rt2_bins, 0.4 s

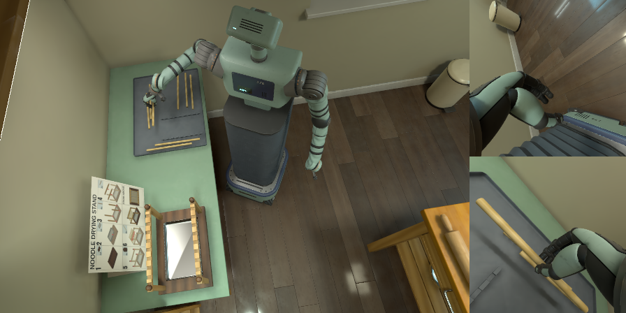R 122 -597 899, 1 1 -100, 50 -87 0, 7, tips 13 28 105, 18 48 106, 4 47 105. L 39 354 555, 5 -40 -92, 79 -55 28, 30, tips 13 -18 104, 17 -61 105, 3 -60 105. Base. Camera 824 275 2300, -36 -20 -91, -36 93 -6

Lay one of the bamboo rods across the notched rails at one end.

0 126 127 128 128 128 128 255 128 128 128 128 128 128 128 128 128 127 128 129 128 127 128 161 128 128 128 128 128 128 128 128 128 148 135 138
